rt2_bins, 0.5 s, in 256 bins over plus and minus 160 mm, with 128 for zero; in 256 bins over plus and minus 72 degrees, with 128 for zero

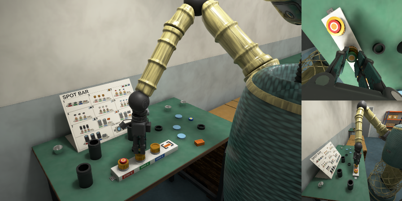R 576 -51 892, 1 0 -100, 42 -91 0, 27. Base. Camera 111 634 1496, 47 -78 -41, -86 -51 0

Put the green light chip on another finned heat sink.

0 128 128 119 128 128 128 205 128 128 128
